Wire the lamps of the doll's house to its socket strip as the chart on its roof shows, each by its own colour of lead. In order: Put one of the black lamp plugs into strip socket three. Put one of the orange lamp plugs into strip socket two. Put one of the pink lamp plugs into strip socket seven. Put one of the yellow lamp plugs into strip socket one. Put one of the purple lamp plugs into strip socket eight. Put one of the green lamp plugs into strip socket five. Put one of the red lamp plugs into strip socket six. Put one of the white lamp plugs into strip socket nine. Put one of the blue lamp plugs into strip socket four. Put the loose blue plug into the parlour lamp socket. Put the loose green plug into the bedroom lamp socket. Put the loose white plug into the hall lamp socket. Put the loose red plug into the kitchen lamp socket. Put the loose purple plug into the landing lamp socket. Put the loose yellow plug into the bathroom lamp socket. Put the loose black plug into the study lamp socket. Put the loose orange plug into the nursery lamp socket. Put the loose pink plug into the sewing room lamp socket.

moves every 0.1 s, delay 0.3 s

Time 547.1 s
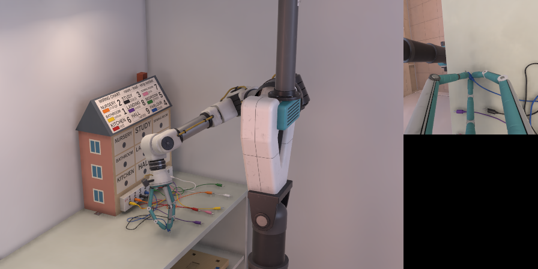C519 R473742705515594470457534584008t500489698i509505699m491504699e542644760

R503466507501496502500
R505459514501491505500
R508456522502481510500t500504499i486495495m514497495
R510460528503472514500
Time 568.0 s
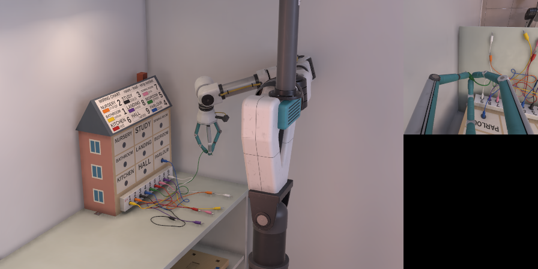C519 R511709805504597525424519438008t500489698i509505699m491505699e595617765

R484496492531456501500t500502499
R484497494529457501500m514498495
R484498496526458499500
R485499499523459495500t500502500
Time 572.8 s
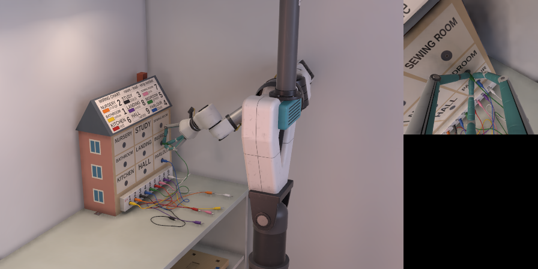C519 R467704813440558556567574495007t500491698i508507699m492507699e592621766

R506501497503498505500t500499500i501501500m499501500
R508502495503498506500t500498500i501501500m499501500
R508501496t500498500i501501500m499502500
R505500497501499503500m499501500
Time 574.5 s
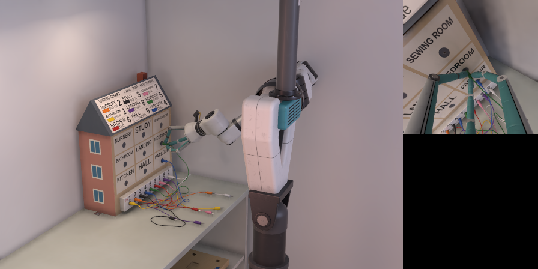C519 R470704812435551556561579499008t500486699i508504700m493504700e595622765

Rt500514495m519488491
hold
hold
hold
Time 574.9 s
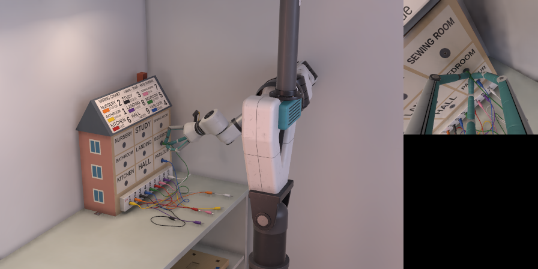C519 R469704812435551556561579499004t500490698i507504699m495504699e594622765

R497497500
R495497501
R493496502
R492496502
R491496502
R491496502
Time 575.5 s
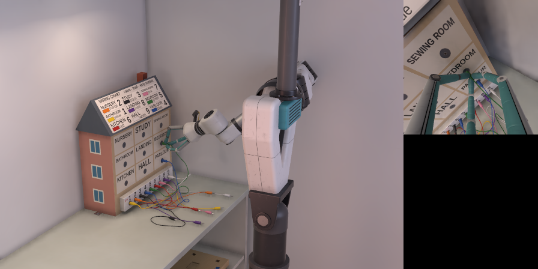C519 R469704813435551556561579499004t500490698i506505699m495505699e594622765

R492497502
R497497500
R500498499
R501498498
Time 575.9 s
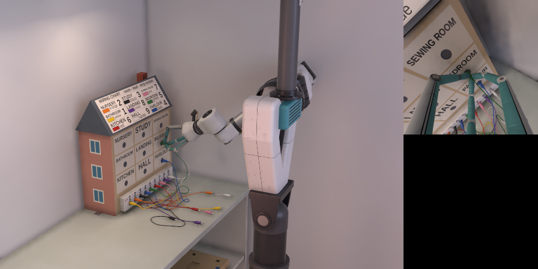C519 R468704813435552556562579499004t500491697i506506699m495506699e593622765

hold
hold
Ri480487491m518488491
Rt500508497i486491493m512492494
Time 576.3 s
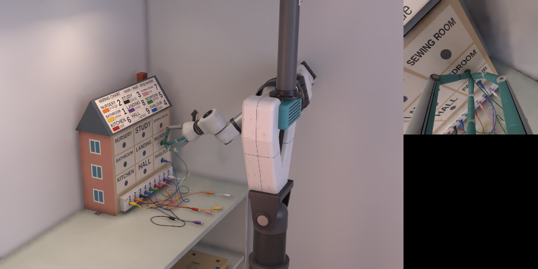C519 R468704813435551556561579499004t500491698i506505699m495505699e593622765

Rt500499500i498498498m501498498
Rt500494502i506502500m493503501
Rt500494502i508503501m492504501
Rt500494502i508503501m492504501
Rt500498500i503502500m497501500
hold
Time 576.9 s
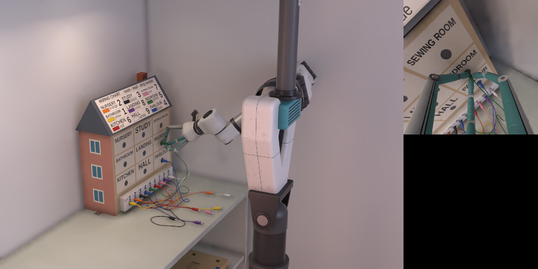C519 R468704813435551556561579499011t500487699i509506699m491506699e594622765

R502498498t500501500i499500500
R508497495
R517496490
R530497483499501500500
R540499477497502501500
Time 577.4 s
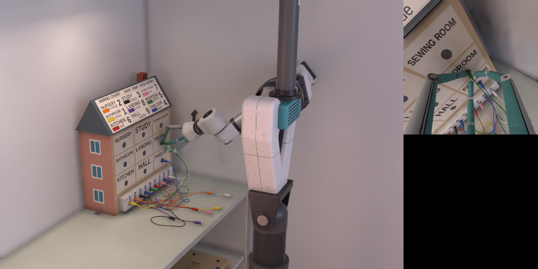C519 R468704813435551556561579499020t500483700i514508699m486508699e594622765

R542501476487508503500
R538504478476516506500
R530504482467523508500
R524506485464528508500
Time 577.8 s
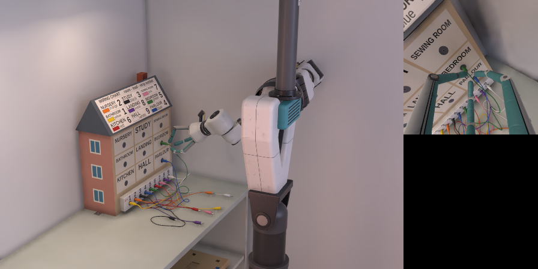C519 R477704808435552556561579497020t500484700i514508700m486508699e602620763

R521506487463531507500
R520506488464533506500
R520507488466535505500
R519509488467537503500
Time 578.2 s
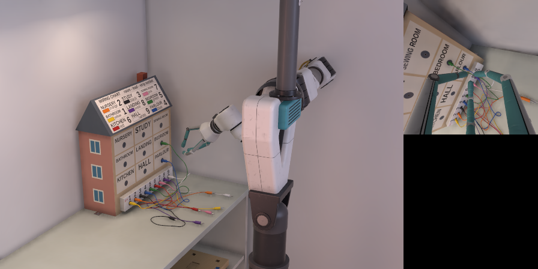C519 R489706802443565551548576457020t500484700i514508700m486508699e610617760

R519510489469539502500
R518510489471540501500
R517511489473542499500
R517512490475543498500
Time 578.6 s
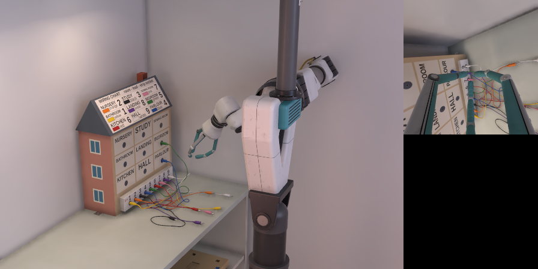C519 R497711797457581540515550415020t500484700i514508700m486508699e612616759

R516512491477544496500
R516513491479544495500
R515513491481545493500
R515513492483546491500
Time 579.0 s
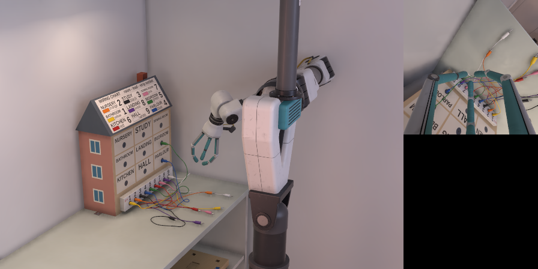C519 R504716793473592528467518407020t500484700i514508700m486508699e608616761

R515514493486547489500e473503509
R514515494488547488500e472502509
R512514495491548487500
R512515495493548485500
